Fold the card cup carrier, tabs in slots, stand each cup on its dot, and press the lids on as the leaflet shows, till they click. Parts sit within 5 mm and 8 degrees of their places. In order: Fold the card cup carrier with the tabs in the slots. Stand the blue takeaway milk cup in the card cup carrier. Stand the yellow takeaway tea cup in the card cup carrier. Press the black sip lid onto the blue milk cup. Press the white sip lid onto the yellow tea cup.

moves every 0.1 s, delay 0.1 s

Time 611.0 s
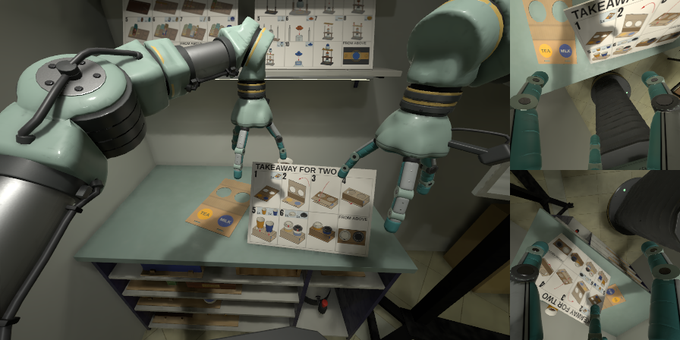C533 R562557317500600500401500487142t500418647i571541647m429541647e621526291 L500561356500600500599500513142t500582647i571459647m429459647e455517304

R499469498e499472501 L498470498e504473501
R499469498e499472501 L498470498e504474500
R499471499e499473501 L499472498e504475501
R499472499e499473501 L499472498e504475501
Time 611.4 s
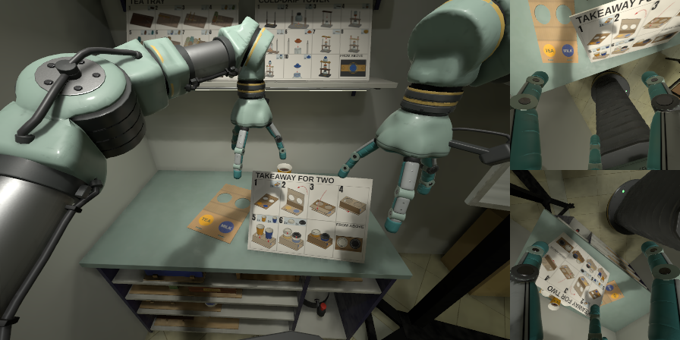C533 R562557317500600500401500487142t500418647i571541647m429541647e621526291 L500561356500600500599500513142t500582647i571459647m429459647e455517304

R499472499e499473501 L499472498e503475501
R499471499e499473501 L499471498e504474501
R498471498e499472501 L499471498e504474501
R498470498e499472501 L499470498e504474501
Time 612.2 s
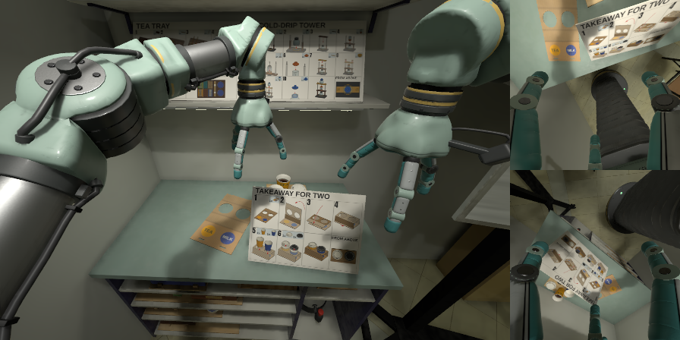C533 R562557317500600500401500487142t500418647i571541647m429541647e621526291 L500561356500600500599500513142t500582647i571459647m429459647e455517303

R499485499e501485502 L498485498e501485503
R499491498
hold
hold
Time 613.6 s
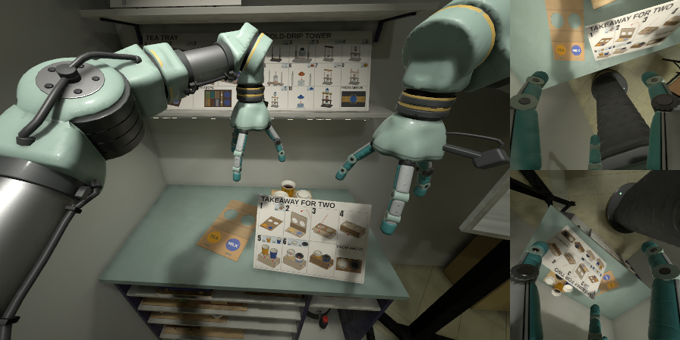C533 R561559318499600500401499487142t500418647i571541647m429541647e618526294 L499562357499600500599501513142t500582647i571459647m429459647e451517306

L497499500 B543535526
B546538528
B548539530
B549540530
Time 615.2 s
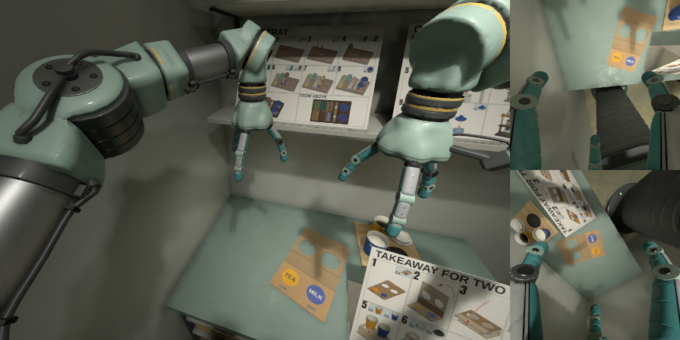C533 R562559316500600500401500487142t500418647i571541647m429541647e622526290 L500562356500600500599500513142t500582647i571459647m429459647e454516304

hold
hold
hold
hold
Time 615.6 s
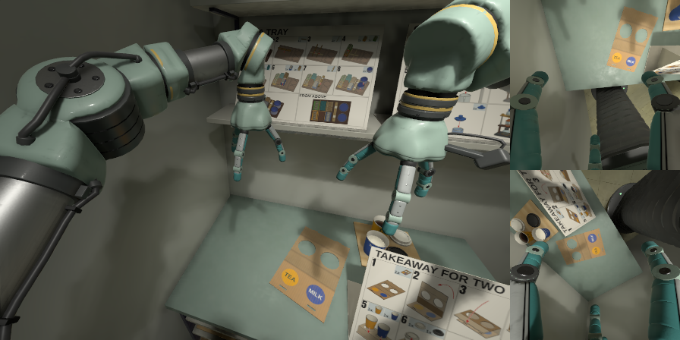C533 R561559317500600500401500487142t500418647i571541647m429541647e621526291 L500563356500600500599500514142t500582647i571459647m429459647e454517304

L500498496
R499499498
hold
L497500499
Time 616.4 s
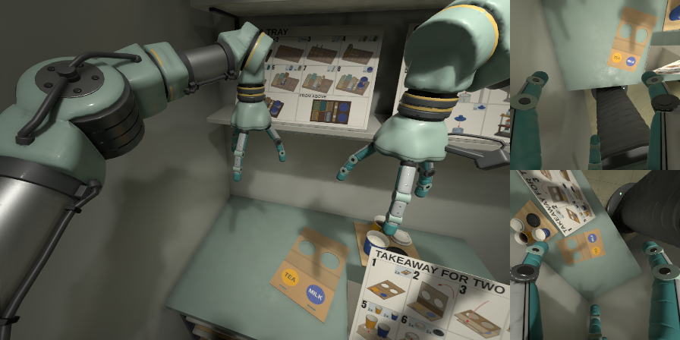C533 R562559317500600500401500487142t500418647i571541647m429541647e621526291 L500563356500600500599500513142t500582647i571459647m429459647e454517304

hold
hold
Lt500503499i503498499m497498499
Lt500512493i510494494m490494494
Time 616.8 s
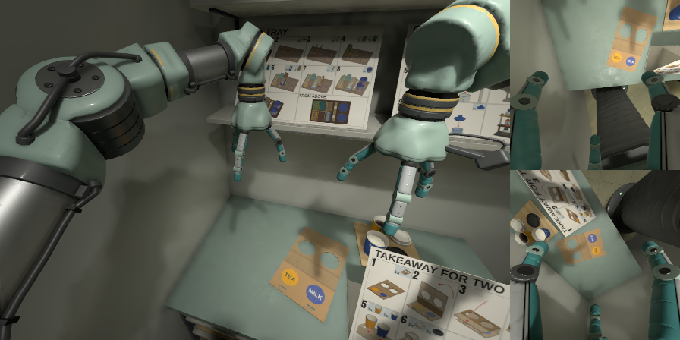C533 R562559317500600500401500487142t500418647i571541647m429541647e621526291 L500562356500600500599500513142t500582647i571459646m429459646e454517304

Lt500521486i518490487m482490487
Lt500523483i520488484m480488484
Lt500516487i516491487m484491487
Lt500507493
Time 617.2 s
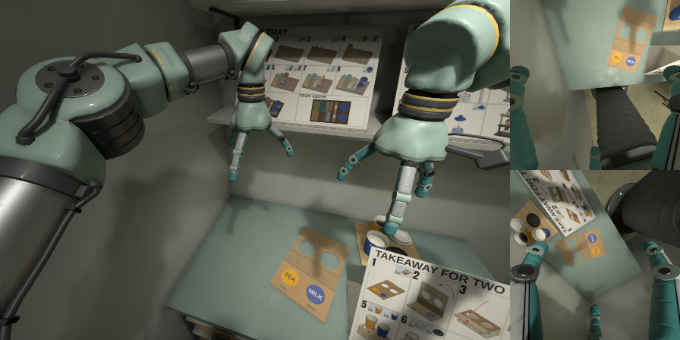C533 R562559317500600500401500487142t500418647i571541647m429541647e621526291 L500562356500600500599500513142t500605631i590448634m410448634e454517304

hold
hold
R499515508500492501500t500502500i498499500m502499500 L500517498501493500500
R500533518500484502500t500511500i491495500m509495500 L501535498501486500500
R501548525500478502500t500512500i490494500m510494500 L503550498502480501500
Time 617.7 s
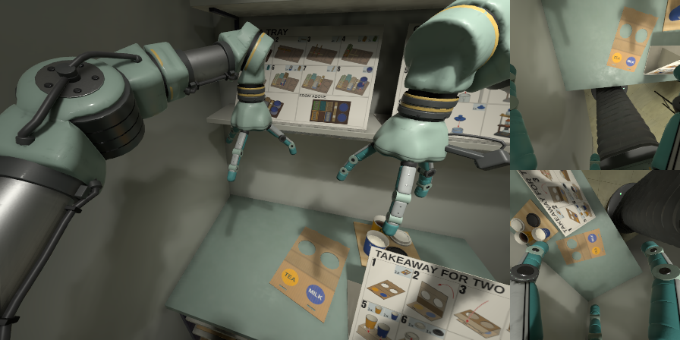C533 R562559317500600500401500486142t500418647i571541647m429541647e621526291 L500563356500600500599500514142t500609627i596445629m404445629e453517304

R502553528500476503500t500510500i491495500m509495500 L505554498502478501500
R503554527500476503500t500507499i491495499m509495499 L506554497503478501500
R503553526500475503500t500506500i491495500m509495500 L506554496503478501500
R503553525501475503500t500505500i491494500m509495500 L507554495503478500500
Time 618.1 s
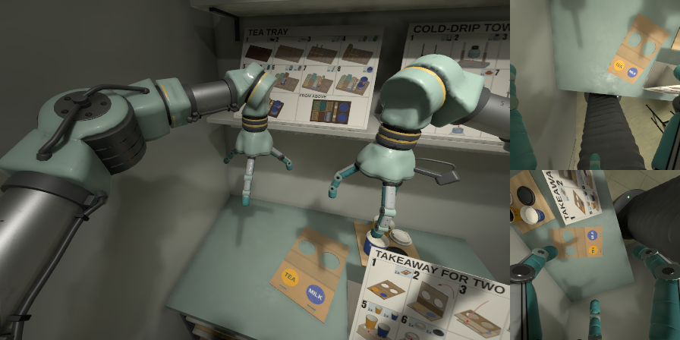C533 R562574325497600499407497464121t500431647i559534647m441534647e623536294 L501578356498600501594501534142t500609627i596445629m404445629e449526308

R503553525501475503500t500506500i490494500m510494500 L507554495503478500500
R503554525501476503500t500507500i490494500m510494500 L506554496503478501500
R503554525501476503500t500508500i490494500m510494500 L505554497502478501500
R503554525501475503500t500508500i490494497m510494497 L504554497502478501500
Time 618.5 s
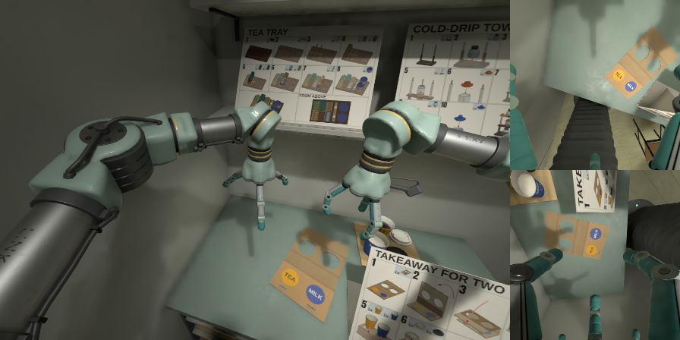C533 R563595335494600497423493436095t500440647i546526647m454527647e624545296 L504599356497600504581500559142t500609627i596445629m404445629e448537312

R503555524501475503500t500508500i490494493m510494493 L503554496503478501500e505542506
R502555523501475503500t500508500i490494489m510494489 L502554496503478501500
R502555522501476503500t500509499i489494489m511494489 L501554496503478501500
R502555521501476503500t500512493i496498494m504498494 L499554496503478501500
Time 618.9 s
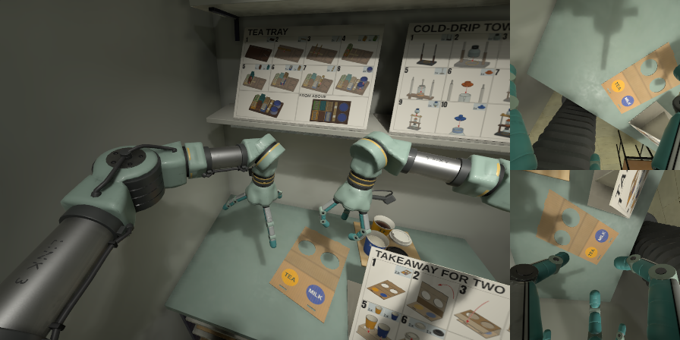C533 R564611342492600495442491419071t500449647i535520642m466520642e622553299 L505615355494600505566500575142t500609627i596445629m404445629e449550314

R502555520501476503500t500512490i497498497m503498497e486521515 L497554496503478501500
R503556520501475503500t500512488i498499499m502499499e484523515 L496554496503478501500
R502556520501475503500t500510495i497499498m503498498 L495554496503478501500
R502556520501475503500t500509500i488493493m512493493 L494553496503479501500
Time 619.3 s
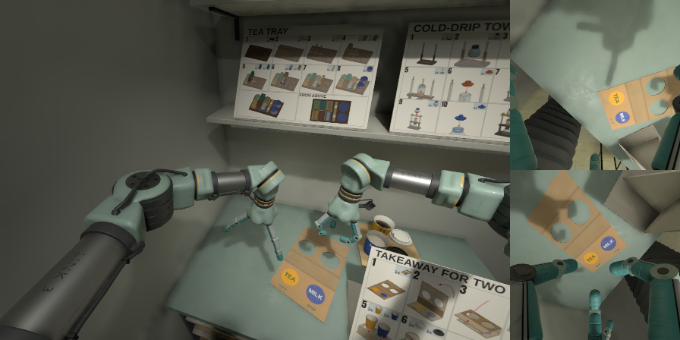C533 R565631351489599492470489405048t500466637i527515634m473516634e618560303 L505635354491599507542498591142t500609627i596445629m404445629e451562314

R502556519501475503500t500497502i499500499m501500499 L493554496503479501500
R502557519501475503500t500498497i502501501m498501501 L492554496502478501500
R502556519500476503500t500499496i503502502m497502502 L492554496503478501500
R502556520501476503500t500506496i492495496m508495496 L492554496503478501500
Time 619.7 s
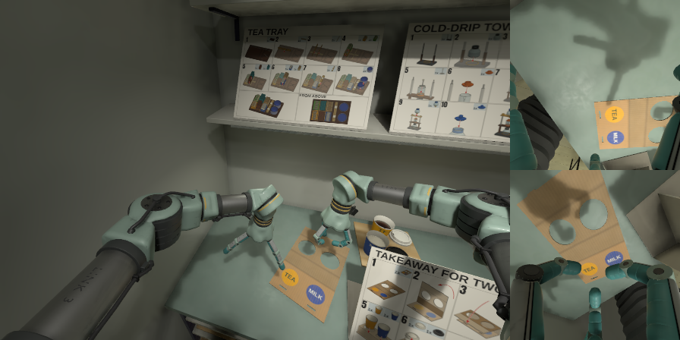C533 R566651358488599489498489401040t500469636i523513631m477513631e611569308 L503653354488599507519496598142t500609627i596445629m404445629e453575313

R502556520501476503500t500499500i502501501m498501501 L492554496503478501500
R502556520501475503500t500504498i498499499m502499499 L492554496503478501500
R502553518501476502500t500498500i506503503m494503503 L493551496503479501500
R501537512501483502500 L495536497502486501500
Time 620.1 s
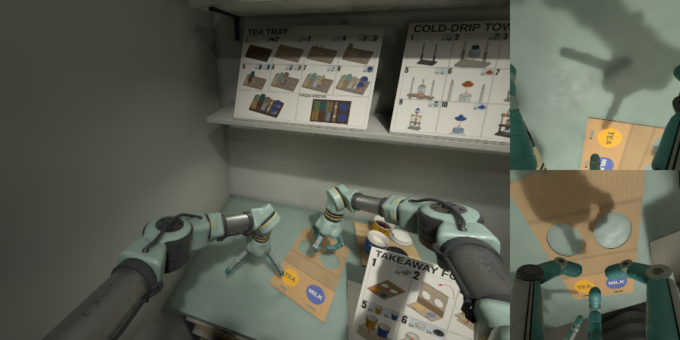C533 R567670365488598486526489404037t500471633i522513631m478513631e600581314 L501672353485599506493493600142t500609627i596445629m404445629e457588309

R500519505t500498501 L497519497501492500500
hold
hold
R500498498
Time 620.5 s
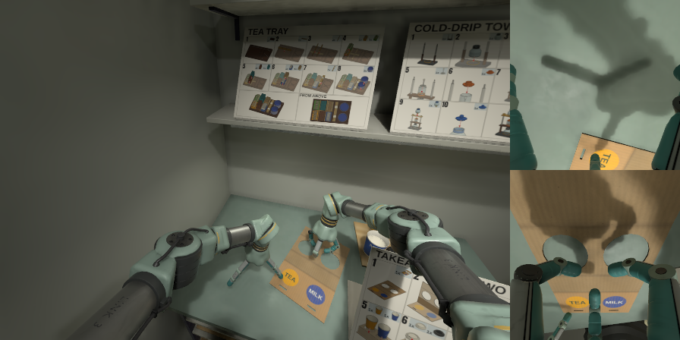C533 R568680368488598484540490409042t500471633i525514633m475514633e591588316 L500681352484599505480492598142t500609627i596445629m404445629e461594306

hold
hold
hold
R498496498 L498497499
L498497499
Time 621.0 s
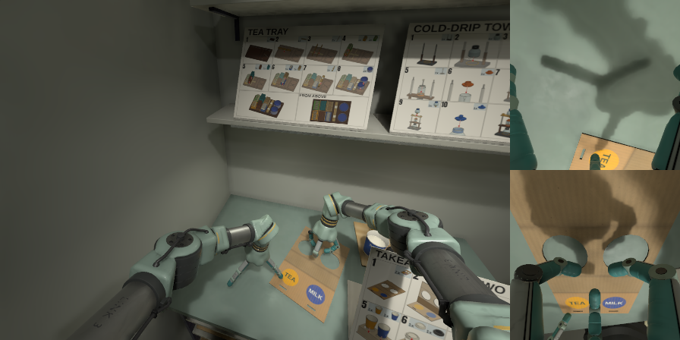C533 R568680368488598484540490409042t500471633i525514633m475514633e591588316 L500681352484599505480492598142t500609627i596445629m404445629e460595306

hold
hold
hold
R499507498500499499500 L498505499
R499515499 L498511499501501500500
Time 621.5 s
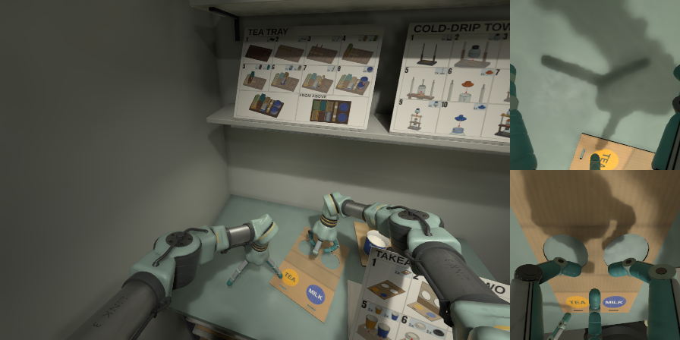C533 R568679368488598485540490409042t500471633i525514633m475514633e591588316 L499681353484599505480492598142t500609627i596445629m404445629e460594306

R499519498 L497515498
R499516499 L497514498
R499513498 L496513499
R499510498 L496512498
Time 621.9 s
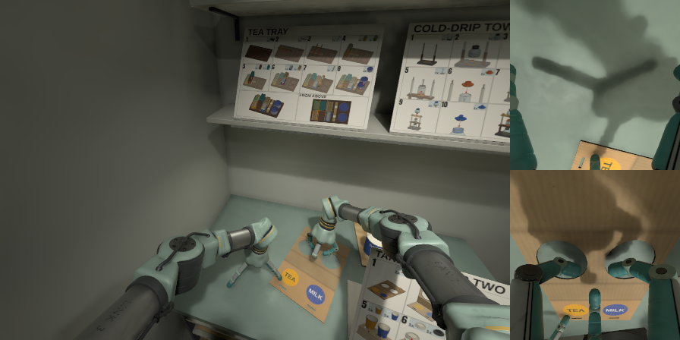C533 R568685368489598484541490409042t500471633i525514633m475514633e587592316 L499685353484599506481491598142t500609627i596445629m403444627e462597305

L497511497m502502502
R499503498 Lm503503503
Lm504503504
Lm504503504
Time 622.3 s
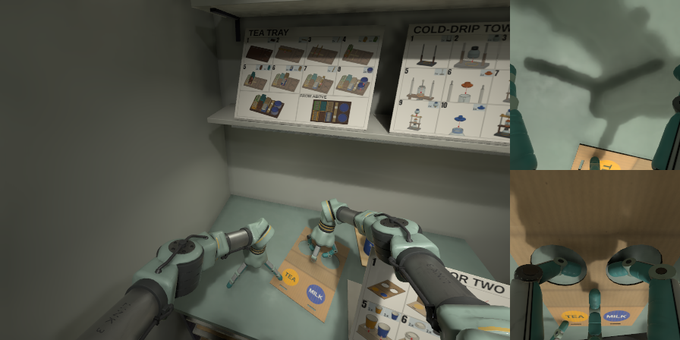C533 R568688369489598484541490409042t500471633i525514633m475514633e584595317 L499687354488599505481493598142t500609627i596445629m402443626e462599305

Lm504504504
Ri500501500 Lm505504505
L497507496
R500500499 L497508497m505504505
R500501498 L497509497m505505505
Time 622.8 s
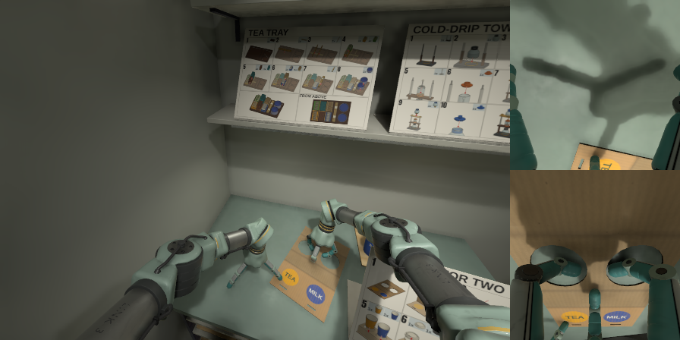C533 R568688369489598485541490409042t500471633i525515633m475514633e584595317 L499687354489599505481493598142t500609627i596445629m403443627e461599305

R500501498i501500500
Lm506506506
R500501498500500500500
hold
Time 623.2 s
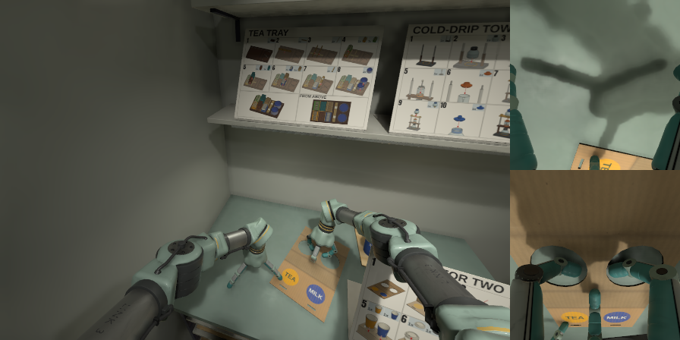C533 R568688369489598485541490409042t500471632i525515632m475514633e583595318 L499687355490599505481494598142t500609627i596445629m403443627e462599305

Rt500499501 Lm506506506
Rt500504501i498498501m504498500
Rt500505501i497497501m505498500 Lm506507506
Ri497497501m505498500 Lm507507506
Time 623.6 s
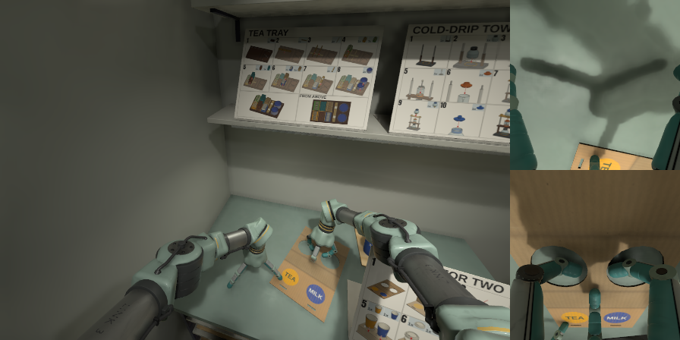C533 R568688369489598485541491409039t500473632i524514632m476513633e583595318 L499687355490599504481494598142t500609627i596445629m404444627e462599305

Rt500503501i496497501m505497500
Rt500502500i496498500m504497500
Rt500502500i501500500m504497500
Rt500503500m505497500
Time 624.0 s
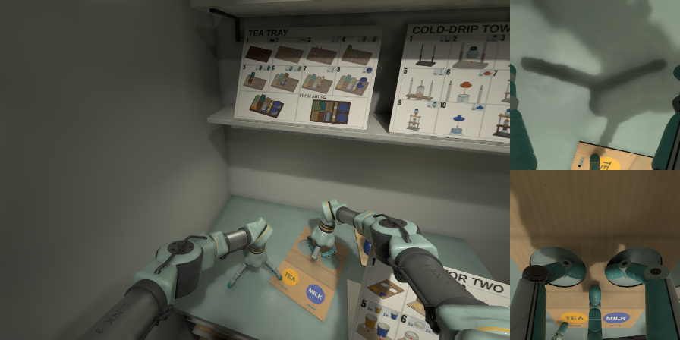C533 R568688369489598485541491409028t500477632i520512632m482510633e583595318 L500687354491599504482494598142t500609627i596445629m405445629e461599305

Rm505498500
Rt500498501m505497500 Lm505506505
Rm505497500 Lm504506505
Rm505497500
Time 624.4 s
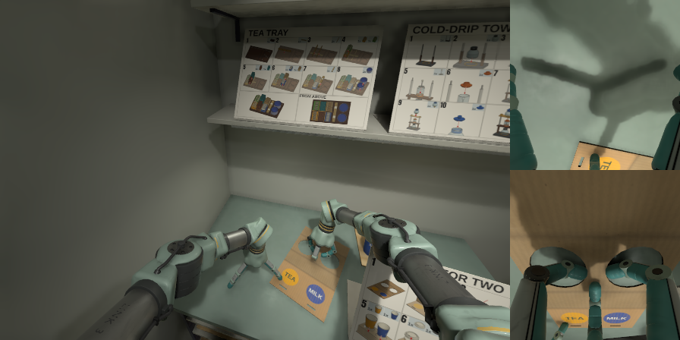C533 R568688369489598485541491409024t500479632i521512632m487507633e583595318 L500687354491599504482494598142t500609627i596445629m405445629e461599305

Rm505497500 Lm505507505
Rm505497500
Rm505497500
Rt500501500m503499499
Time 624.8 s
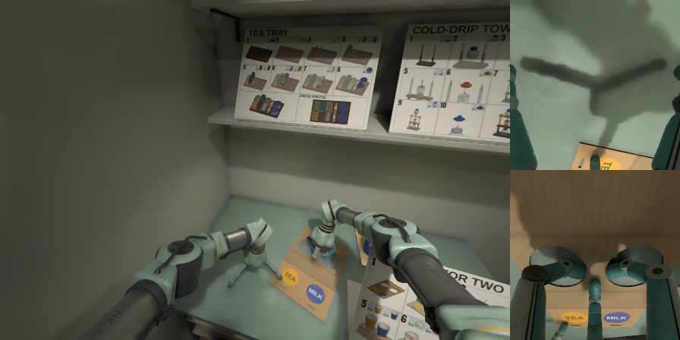C533 R568688369489598485541491409021t500478632i522512632m493504633e583595318 L500687354491599504482494598142t500609627i596445629m404445628e462599305

Rt500508496i490495495m509495493
Rt500516491i481489487m516491483
Rt500520488i475486481m520488478
R499498498t500518488i477484481m513492486
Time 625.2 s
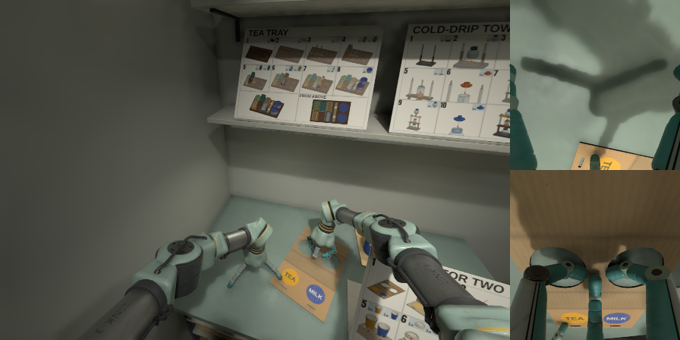C533 R568689369489598485541491409017t500481631i519514631m505497622e583595317 L500687354491599504482494598142t500609627i596445629m404445628e461599305

R498492496501500499500t500519488i476481480m506496498 L495508495
R497485494502500498500m500500506 L494508494
R496479492504500498500t500517487i477479479 L494508493
R494476490505501497500i477478478m500500501 L494508492
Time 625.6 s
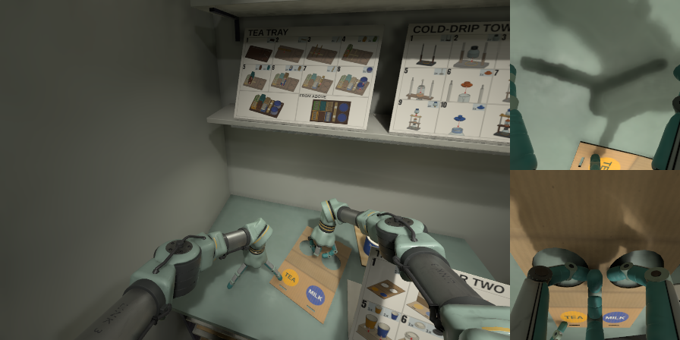C533 R568686369491599486541491409022t500484633i518517633m514492617e586593317 L499687354491599504482494598142t500609627i596445629m404446629e460599305

R492476487506501496500m501500498 L494508491
R489474486508501495500 L494509491
R487473483509500493500 L494509490m506504505
R485471481511500492500 L494509490m506502505
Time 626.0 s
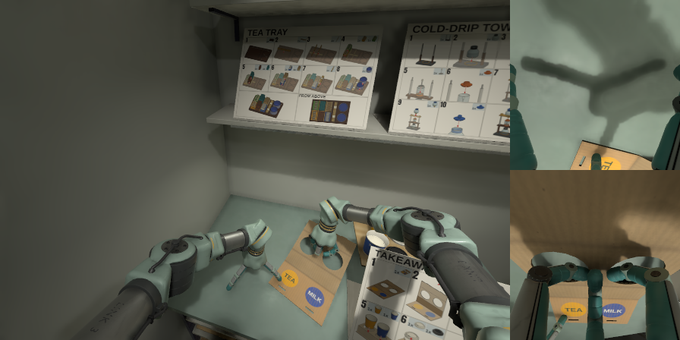C533 R567679366496600494540496409022t500484633i518517633m514492617e596586315 L499687352491599505481494598142t500609627i596445629m404448629e457599305

R483472478512500492500i478477477m500500501 L494509490
R483473477513500491500 L495509490m506501504
R483478477514500490500 L496509489
R483482478516500489500 L496509489m508501505
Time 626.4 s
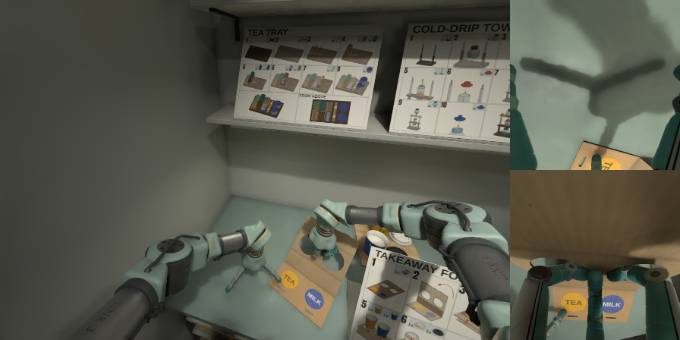C533 R564671360507599508541505409022t500484633i518517633m514492617e604578312 L498687351491599505480493598142t500609627i596445629m403448628e455599305

R484486478517500488500 L496509489
R484488479517500488500 L496509489m507499505
R487491484513500492500 L496509490m507498504
Rt500517485i479476478m500500499
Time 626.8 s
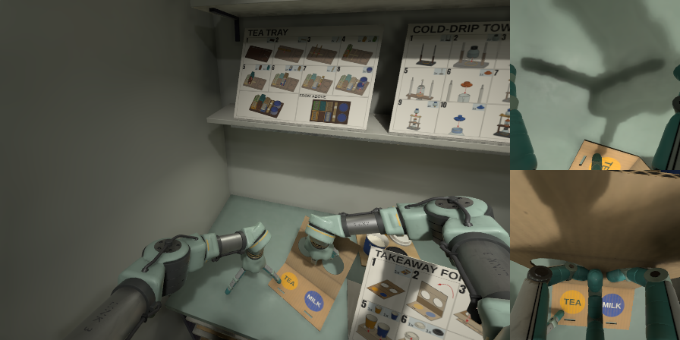C533 R560666354521594526542516411022t500484633i517517633m514492617e604575313 L498687349490599505480493598142t500609627i596445629m403448628e454599306

Lm508498505
Lm509497505
R497499499500499500500
Lm510497505
Lm510496505
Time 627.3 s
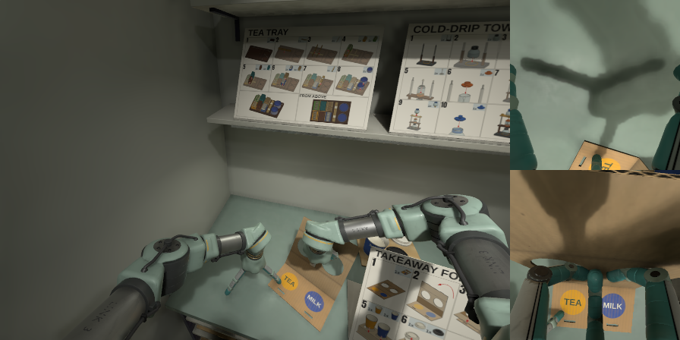C533 R560666353523593530542519411022t500484633i517517633m514492617e603575314 L498687349490599505479493598142t500609627i596445629m403447628e453599306

Rt500518484i480475478 Lm510495505
R495493496498500502500t500510493i487487490 Lm510495504
R492484492495500505500t500499500i499500500
R492475494492503507500t500498500i501501500m499501500
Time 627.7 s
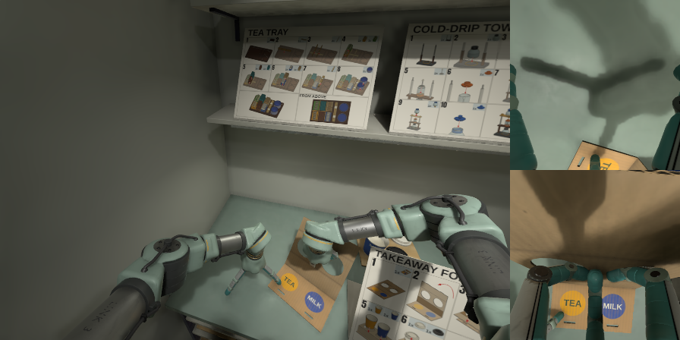C533 R560666353523593530543518412022t500484633i517517633m514492616e603574314 L498687349490599505479493597142t500609627i596445629m404445628e453599306

R495470502491508509500t500497500i503502500m497502501
R502473511490514510500t500492500i509503500m483510508 L496509494
R508478522492518510500t500486499i516505509m472516512 L496509496m507500505
R512483529493520510500t500484504i518505512m465520519 L496509497m507501505
